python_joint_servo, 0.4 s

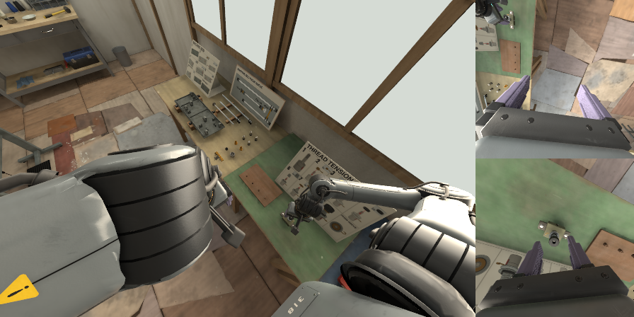R joints -33 62 -9 130 -70 -46 172, 173 -334 97, 0 0 -100, 84 54 0, 50. L joints 139 7 -104 117 -58 39 -155, 319 -31 490, 0 0 -100, 0 100 0, 94. Torso joints 623. Base. Camera 214 -40 880, 41 -30 -86, -60 -80 0
right.servo_j([-0.567, 1.076, -0.158, 2.269, -1.220, -0.804, 3.004])
right.gripper.move(0.050)
left.servo_j([2.417, 0.124, -1.823, 2.046, -1.020, 0.677, -2.704])
left.gripper.move(0.094)
torso.move(0.623)
base.move(0.000, 0.000, 0.000)

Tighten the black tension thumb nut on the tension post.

right.servo_j([-0.558, 1.105, 0.008, 2.324, -1.420, -0.685, 2.915])
left.servo_j([2.419, 0.124, -1.822, 2.047, -1.021, 0.679, -2.704])
